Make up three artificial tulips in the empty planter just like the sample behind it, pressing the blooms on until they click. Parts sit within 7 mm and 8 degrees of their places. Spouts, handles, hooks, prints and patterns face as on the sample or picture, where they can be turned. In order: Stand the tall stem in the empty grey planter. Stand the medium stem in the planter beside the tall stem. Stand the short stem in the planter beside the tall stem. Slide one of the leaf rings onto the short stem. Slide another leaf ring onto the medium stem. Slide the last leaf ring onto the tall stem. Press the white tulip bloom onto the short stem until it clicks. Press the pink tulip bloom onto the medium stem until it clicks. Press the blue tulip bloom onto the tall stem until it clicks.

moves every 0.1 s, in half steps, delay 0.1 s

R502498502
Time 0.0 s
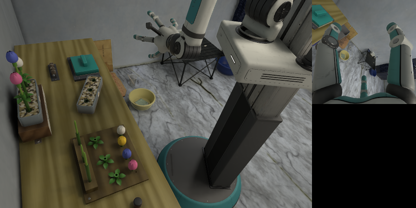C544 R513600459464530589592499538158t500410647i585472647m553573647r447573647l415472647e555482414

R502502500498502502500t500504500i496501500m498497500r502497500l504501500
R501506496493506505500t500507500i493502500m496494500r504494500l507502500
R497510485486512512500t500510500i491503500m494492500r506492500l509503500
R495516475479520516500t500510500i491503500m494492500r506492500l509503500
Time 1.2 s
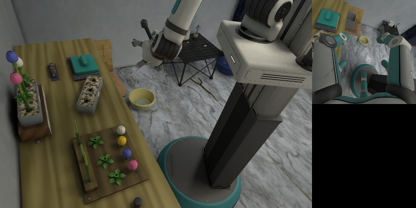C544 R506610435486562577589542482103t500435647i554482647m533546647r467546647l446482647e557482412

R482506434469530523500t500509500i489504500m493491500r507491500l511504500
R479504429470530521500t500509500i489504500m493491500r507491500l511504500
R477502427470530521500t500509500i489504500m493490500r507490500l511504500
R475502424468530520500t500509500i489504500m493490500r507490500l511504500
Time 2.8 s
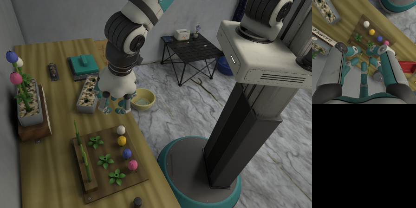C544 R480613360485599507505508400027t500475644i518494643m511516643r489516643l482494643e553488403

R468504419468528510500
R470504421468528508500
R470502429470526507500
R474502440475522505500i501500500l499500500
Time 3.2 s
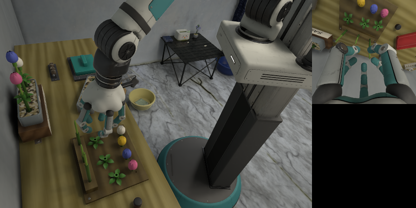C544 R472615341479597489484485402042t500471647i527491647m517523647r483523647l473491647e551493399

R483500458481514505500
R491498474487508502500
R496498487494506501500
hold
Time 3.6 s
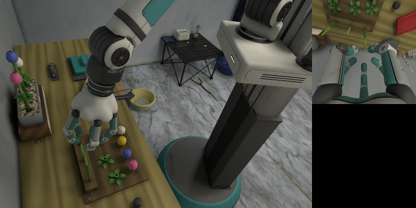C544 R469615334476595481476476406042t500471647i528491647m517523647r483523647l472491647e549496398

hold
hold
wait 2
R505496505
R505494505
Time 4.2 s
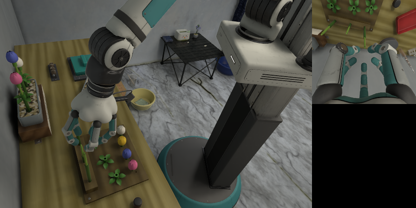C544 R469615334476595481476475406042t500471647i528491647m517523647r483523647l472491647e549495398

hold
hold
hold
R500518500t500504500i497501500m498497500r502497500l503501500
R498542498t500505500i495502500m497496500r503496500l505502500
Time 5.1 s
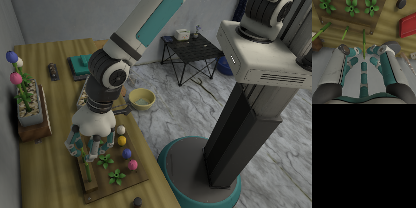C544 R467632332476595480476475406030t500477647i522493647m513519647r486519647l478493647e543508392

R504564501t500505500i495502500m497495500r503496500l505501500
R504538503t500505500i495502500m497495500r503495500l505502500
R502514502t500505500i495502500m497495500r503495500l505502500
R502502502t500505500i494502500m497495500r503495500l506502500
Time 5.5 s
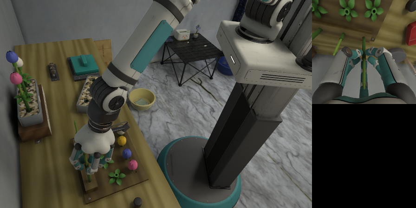C544 R468645332476595480477475406018t500483647i517495647m510514647r490514647l483495647e540515390

Rt500505500i494502500m496495500r504495500l506502500
Rt500505500i494502500m496495500r504495500l506502500
Rt500502500i494502499m496495499l506502499
R502498502t500503498i495502497m497496497r503495497l505501497
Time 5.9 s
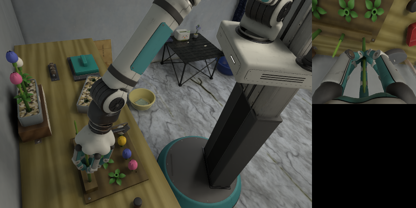C544 R467645332476595480477475406010t500488647i512496648m508510648r492511648l488496648e540515390

R502494502t500506495i491503493m494492493r506492493l510503493
R502484502t500510494i487504491m492489491r509488490l514505491
R502470502
R503458507
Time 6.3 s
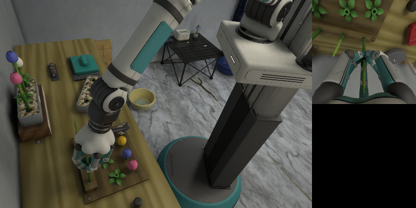C544 R467644332476595480477475406007t500488646i511497647m507509647r493509647l489496647e540514391

R504456523500502500500r508489492
R505464552500508500500t500508495
R504474580500512500500
R503480596500514498500
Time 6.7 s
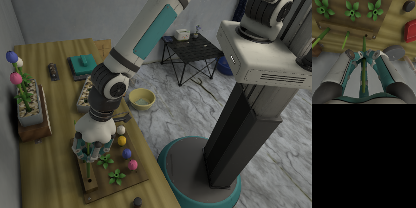C544 R468636337476595481474475407007t500489646i511496647m507509647r493509647l489497647e542506394

R501484602502516498500
R499486604502516498500
R495488603502518498500
R493490604503520496500
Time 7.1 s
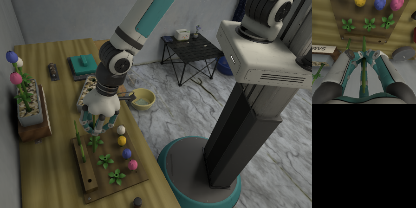C544 R468633359475595484464476410007t500489646i511496647m507509647r493509647l489497647e543497404

R489490604501520496500
R485490603501520496500
R481490602503520496500
R478492600502522498500
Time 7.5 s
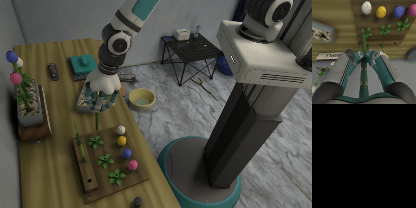C544 R464631384475596489448478418007t500489646i511496647m507509647r493509647l489497647e541492417

R476494599502522498500
R472494598501522496500
R466494597501522496500
R462496597502520498500
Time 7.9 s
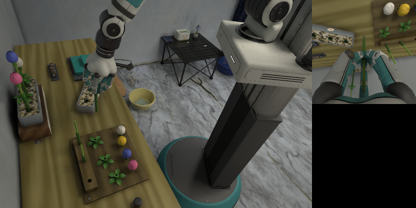C544 R459630403476597494436479426007t500489646i511496647m507509647r493509647l489497647e539492424

R460496594502520498500
R459498590500520498500
R461500580500516500500
R470504566500512500500
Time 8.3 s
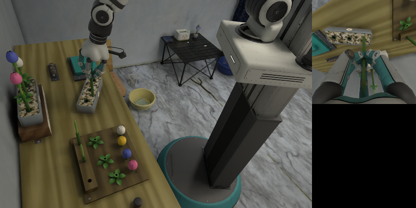C544 R449630426477597498424481438007t500489646i511496647m507509647r493509647l489497647e534496435

R477504547500508500500
R489506526502506500500
R496504511
hold
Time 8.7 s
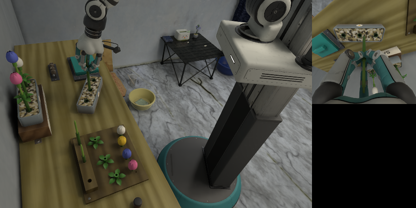C544 R444631435478597500421482442007t500489646i511496647m507509647r493509647l489497647e532499438

R502498502500500500500
hold
hold
R502500509t500508496r507490493l513504492
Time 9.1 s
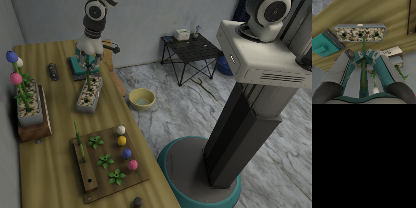C544 R444631435478597500421482442007t500489646i511496647m507509647r493509647l489497647e532499438

R501500516
R502504521
R503508519500500502500
R502512513
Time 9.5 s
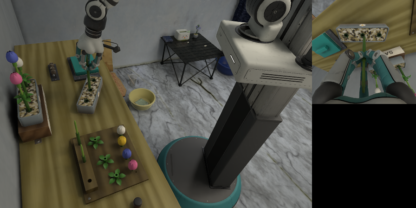C544 R444633438477597500421481442007t500489646i511496647m507509647r493509647l489496647e531500439

R501512506
R502512502
R502516502
R502524502
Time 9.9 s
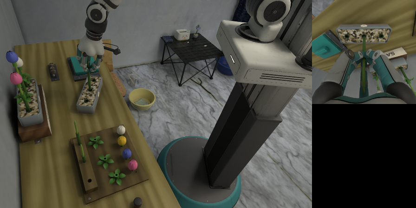C544 R444635439477597500421481442007t500489646i511496647m507509647r493509647l489496647e530501440

R502532502
R502530500
R504524501
R504516501
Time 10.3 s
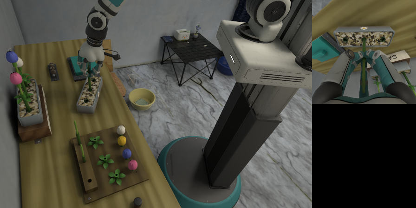C544 R444642439477597500421481442007t500489646i511496647m507509647r493509647l489496647e528505440

R502510502
R502504502
hold
hold
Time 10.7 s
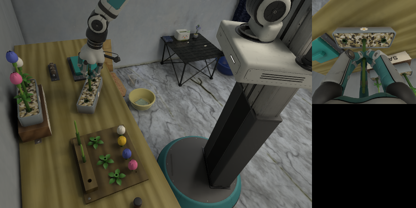C544 R444644439477597500421481442007t500489646i511496647m507509647r493509647l489496647e527507440

hold
R502498500t500504498i494502497m496494497r504495497l507502496
R502496500t500499500i499500500m500499500r500499500l501500500
Ri501500500m500501500r500501500l499500500
R504496503r500501500
Rt500500499i501500499m500501499r500501499l499500499
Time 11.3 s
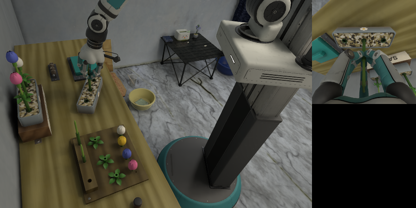C544 R444644439477597500421481442010t500487647i513496647m508510647r492511647l488496648e527507440

Rt500499499m501501499r499501499
Rt500495499i505498499m503504499r497504499l495498499
Rt500491500i508497499m505507499r495507499l491497499
Rt500489501i510497500m506509500r494509500l490497500
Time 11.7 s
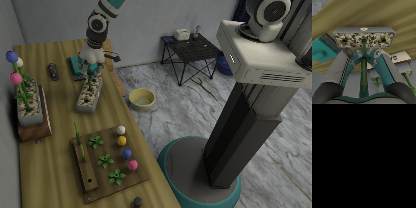C544 R444644439477597500421481442018t500482646i516495646m510513646r490514646l484495646e527507440

R502492500t500491501i509497501m506508501r494508501l491497501
R502478500r496505501
R502456502l497499500
R502426502
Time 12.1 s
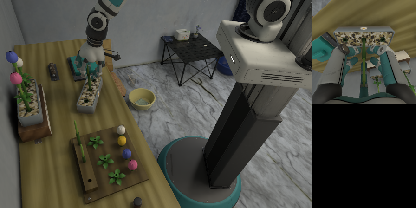C544 R444641439477597500421481442036t500474647i524492647m515521647r485521647l476492647e528505440

R502402500
R503394492500498502500
R504398478499494504500
R507412452499490504500
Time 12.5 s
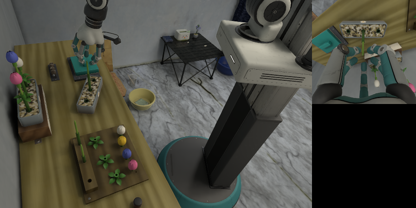C544 R444620437475597499422480441037t500474647i525492647m516521647r484521647l475492646e536494439

R510434427499486504500
R511464406499482506500
R511488398499480508500
R511506396499480508500
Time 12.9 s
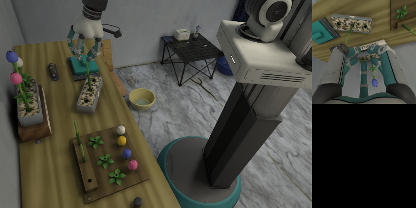C544 R446608417471596496431476431037t500474647i525492647m516521647r484521647l475492646e544486432

R513516397499480508500
R513526399499480508500
R512534403497482508500
R512538405497482508500
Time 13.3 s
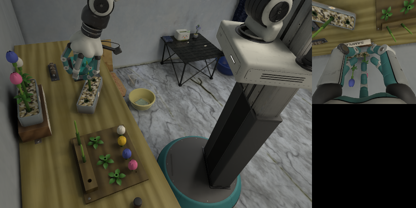C544 R448614394467594490444472422037t500474647i525492647m516521647r484521647l475492646e543489422

R511542406497482508500
R511546408497482506500
R511546419497484506500
R510540437497488506500
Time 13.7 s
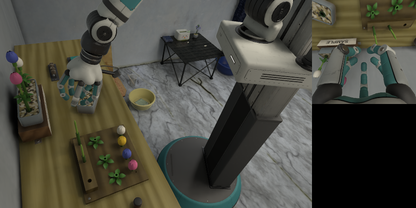C544 R450625373464592484456469416037t500474647i525492647m516521647r484521647l475492646e540496413

R508532457497492504500
R506522477
R502510490
R503502496
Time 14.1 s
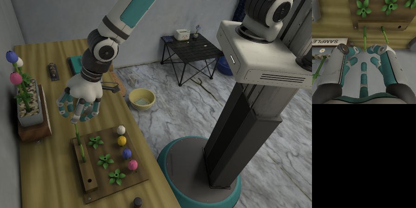C544 R450630366464591482459467415037t500474647i525492647m516521647r484521647l475492646e538500409

R502498500
hold
hold
R502512502t500503500i497501500m498497500r502497500l502501500
R502532502t500506500i494502500m496495500r503496500l504501500
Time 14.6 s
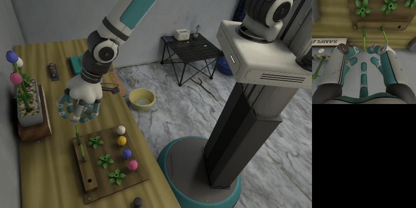C544 R450630366463591482459467415037t500474647i525492647m516521647r484521647l475492646e538501409

R502556502r503496500l504501500
R502574500t500506500i494502500m496495500r504495500l505501500
R502578500500498502500t500505500i494502500m496495500r504495500l505502500
R504570503t500505500i494502500m496495500r504495500l505502500
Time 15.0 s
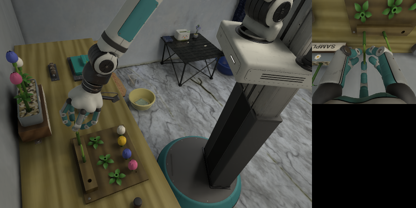C544 R450644366464591482459467415024t500481647i519494647m512516647r488516647l480493647e532511406

R504548503t500506500i494502499m496495499r504495499l505502500
R502528502t500506500i494502499m496494499r504495499l505502500
R502510502t500506500i494502500r503495500l505502500
Rt500502500i499500500m497495500r500499500l505502500
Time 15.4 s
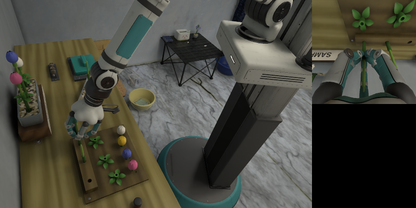C544 R450654366463591482460467415012t500486647i513496647m508511647r492512647l485495647e530516405

Rt500500499m500499499l506502500
Rt500502498i498501498m499497498r502497498l502501499
Rt500507497i492503496m496494496r506493496l505502496
R502490502t500510496i487504494m493490494r508489494l509503494
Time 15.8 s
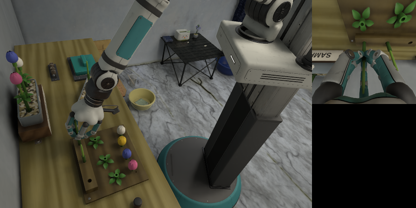C544 R450654366463591482460467415010t500487647i512496647m507510647r492511647l488496648e530516405

R502476502t500508496i489503494r507490494
R502460502t500508496i490503495l509502495
R500450510500502500500
R497454536500506498500
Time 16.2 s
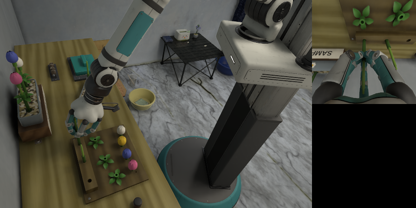C544 R450649366463591482460467415008t500489647i511497647m506510647r492511648l488496647e532511406

R492462564501512496500i489504494m494490494r507491494l510503494
R490470588501516494500
R490476600503518492500t500509495m494490493
R491482604504518491500
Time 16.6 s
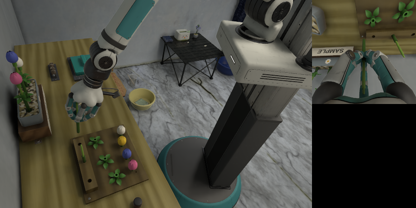C544 R448642378464592485452469418008t500489647i510497647m506509647r492510647l488496647e533506412

R489484602503520492500m494489493
R489488602503520492500i488504493r508490493l511503493
R490492598501520492500t500510495m493488493
R491498584501516494500i487504492m493488492
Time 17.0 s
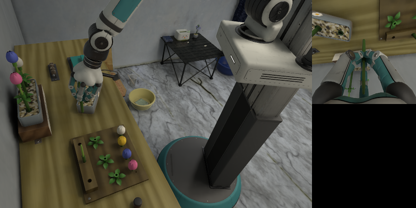C544 R446639401469595493439474425007t500489647i510497647m506509647r493510647l489496647e531503422

R494502566503512496500
R496506542502508498500r508489493l512504493
R500506522500504500500t500510494
R501504508m493488492
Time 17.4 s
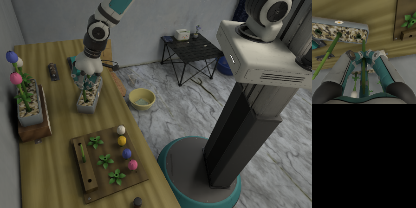C544 R444640415471596496431477431007t500489647i510497647m506509647r493510647l489496646e530503429

hold
hold
hold
R502498509
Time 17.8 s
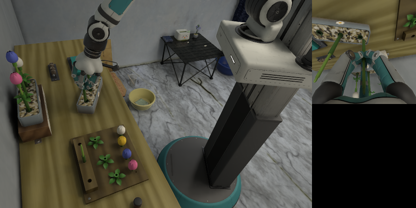C544 R444640416471596496431476432007t500489647i510496647m506509647r493510647l489496646e529504429

R501500516
R501504518
R501506516498500498500
R502508511
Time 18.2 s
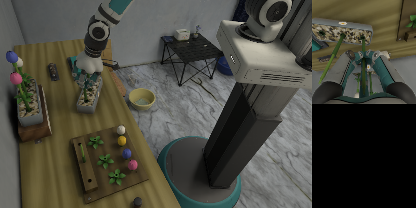C544 R444641419472596496431477432007t500489647i510496647m506509647r493510647l489496646e529505431

R501512506
R502514502
R504514503
R504522503
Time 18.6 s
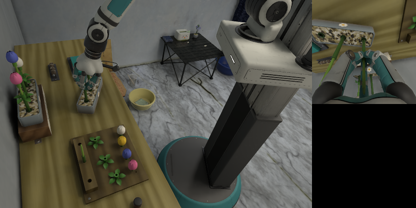C544 R444645420472596496431477432007t500489647i510496647m506509647r493510647l489496646e527507431

R502530502
R502528502
R502522502
R502514502
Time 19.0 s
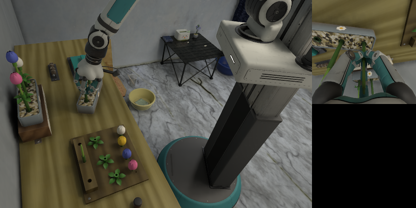C544 R444651420472596496431477432007t500489647i510497647m506509647r493510647l489496646e525511431

R504510501
hold
R502500502
R502498502
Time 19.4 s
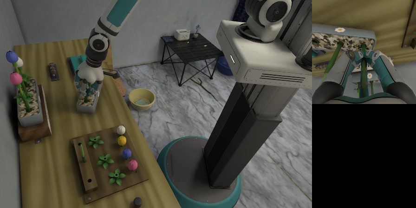C544 R444653420472596496431477432007t500489647i510497647m506509647r493510647l489496646e524512431

Ri486505491m493487491r507490493l512503492
Rt500508496i490503494m495490494r506492495l509502495
R502496502t500503498i496501498m498497498r502497498l503501498
R502494502t500499500i501500500m500501500r500501500l499500500
Rm500501500
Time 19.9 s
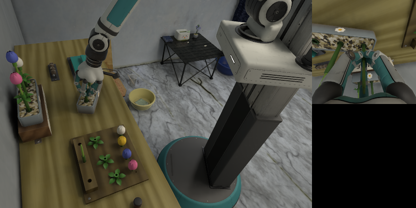C544 R444652420472596496431477432008t500488647i511496647m506509647r492510647l488496647e524512431

Rt500499500i501500500r500501500l499500500
Rm501500500r500501500
Rt500497499i503499499m502502499r498502499l497499499
Rt500494499i507498499m505506499r496505499l494498500
